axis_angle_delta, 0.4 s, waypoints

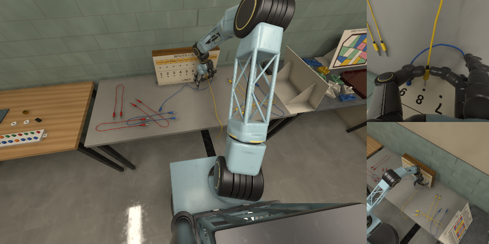R 810 -112 80, 9 -30 -95, -12 94 -31, 7, tips 0 -18 157, 30 94 177, 0 13 159, -30 95 176. Base. Camera 8 193 781, 52 -8 -85, -14 -99 0

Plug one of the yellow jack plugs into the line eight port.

position: -0.1 0.0 -0.1; rotation: 0.27 0.62 -0.74 0.7; gripper: 0.0; thumb: 0.0 1.1 -0.6; index: 0.0 0.1 0.0; middle: 0.0 -1.9 -1.1; ring: 0.0 0.0 0.0
base: 0.0 0.0 0.0
